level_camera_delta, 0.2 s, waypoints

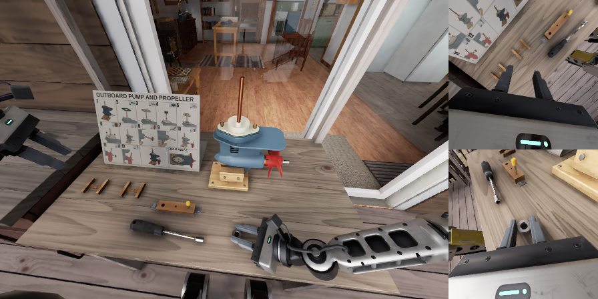R 40 494 140, -78 50 38, 44 0 90, 27. L -407 276 250, 31 94 14, 42 0 -91, 42. Base. Head 5 45. Camera 509, 0 71 71, 100 0 0

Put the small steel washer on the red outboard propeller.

R501484501500501500474 B500500500
